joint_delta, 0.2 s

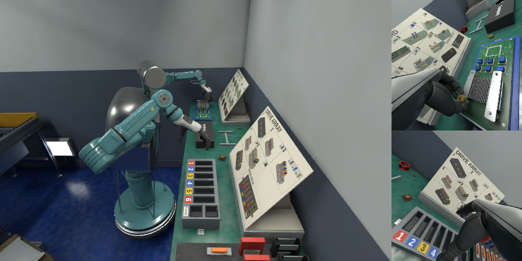R joints 85 118 -22 134 106 -89 47, 339 -419 241, 0 0 -100, 94 -35 0, 96, tips 15 -12 123, 21 106 124, 4 106 125. L joints 120 71 -101 75 119 -66 -48, 589 445 66, -1 1 -100, -70 72 2, 17, tips 16 -30 125, 25 -61 125, 6 -62 125. Torso joints 134. Base. Camera 255 -1069 701, 13 85 -52, 99 -17 -3

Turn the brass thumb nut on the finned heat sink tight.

R499500500500499500500500t500500500i500500500 L537556476646302596875503t500501500i500497500m500499500
